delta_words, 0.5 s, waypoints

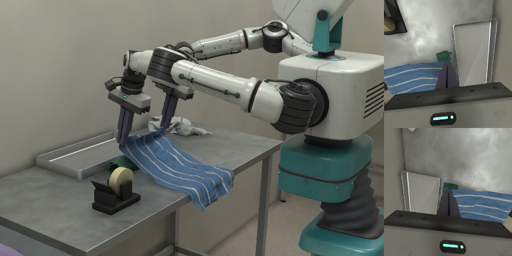R -74 510 1786, -22 97 11, 81 24 -54, 3. L -198 511 1602, -18 97 16, -80 -24 55, 3. Base. Camera 1446, 1 28 96, 100 -3 0

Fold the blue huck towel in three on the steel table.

R right 0 tipaway 0 open 1 L up 1 tipaway 0 close 1
